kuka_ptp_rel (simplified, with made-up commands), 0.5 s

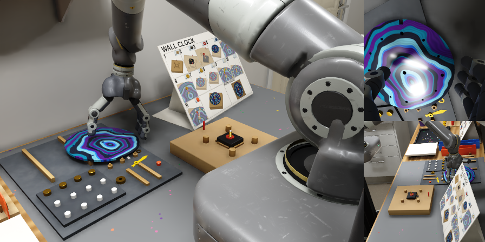R joints -10 62 -28 74 27 64 57, 738 -26 50, 5 17 -98, -28 -94 -18, 130, tips 0 -77 176, 30 75 178, 0 76 178, -30 75 178. Torso joints 797. Base. Camera -107 379 529, 71 -55 -44, -62 -79 -1

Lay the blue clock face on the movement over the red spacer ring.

PTP_REL {A1 -0.06, A2 1.42, A3 1.08, A4 -3.25, A5 -1.45, A6 1.73, A7 -1.82}
GRIP(129.9)
